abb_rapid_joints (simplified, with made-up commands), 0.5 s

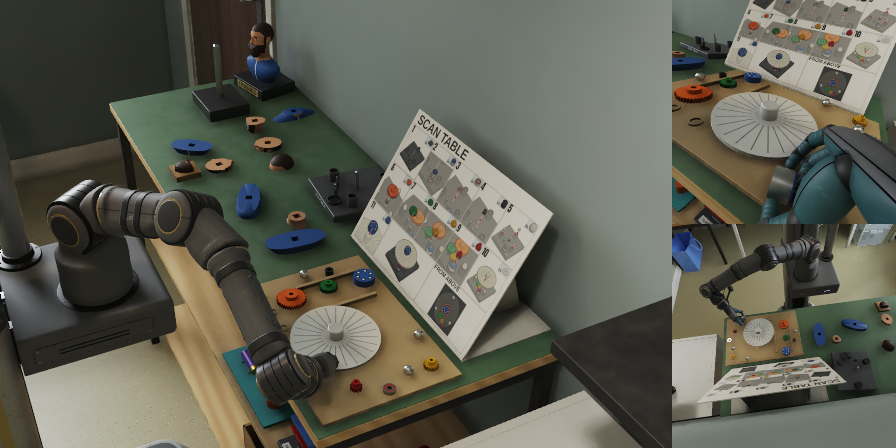R joints 54 66 -36 59 71 99 -89, 315 -379 15, -7 54 -84, 99 14 0, 22, tips 14 15 91, 14 63 91, 5 37 62. Torso joints 516. Base. Camera -102 -1350 1037, 36 75 -56, 90 -44 0
MoveAbsJ [53.5,65.7,-36.1,58.8,70.8,99.4,-88.7], v10, fine, tool0;
g_MoveTo 21.8;
Set_thumb [14.1,15.4,90.7];
Set_index [13.8,62.9,91.4];
Set_middle [5.3,36.6,62.5];
Set_torso [515.8];
Set_base [0.0,0.0,0.0];

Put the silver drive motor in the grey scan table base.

MoveAbsJ [53.5,65.8,-36.1,58.8,70.8,99.4,-88.7], v10, fine, tool0;
g_MoveTo 14.8;
Set_thumb [13.2,17.0,90.8];
Set_index [14.0,53.8,91.4];
Set_middle [5.0,36.4,62.6];
Set_base [-0.1,-0.1,0.0];
